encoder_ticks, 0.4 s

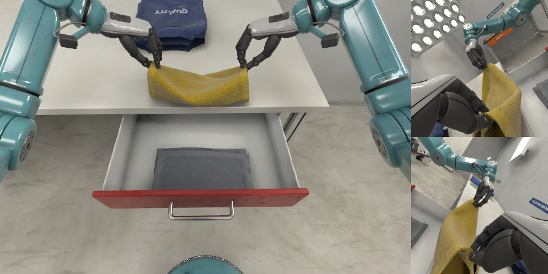R joints 75 21 -31 66 86 -84 -46, 628 -108 923, -1 29 -96, 26 93 28, 0, tips 16 41 123, 21 56 125, 4 54 125. L joints 73 22 -27 68 84 -86 -46, 628 133 924, 0 -29 -96, -28 92 -28, 0, tips 15 -36 126, 21 -53 126, 3 -50 127. Torso joints 199. Base. Head 0 56. Camera 187 0 1239, 56 0 -83, 0 -100 0
2897,2282,1695,2800,3024,1092,1525,0,16,41,123,21,56,125,4,54,125,2877,2302,1739,2817,3007,1068,1523,0,15,-36,126,21,-53,126,3,-50,127,199,0,0,2048,2049,2686

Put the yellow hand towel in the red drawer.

2901,2298,1694,2852,3026,1068,1564,0,17,52,119,20,47,121,5,52,122,2880,2319,1742,2864,3017,1039,1559,0,17,-57,118,20,-40,121,4,-43,123,199,0,0,2048,2049,2684
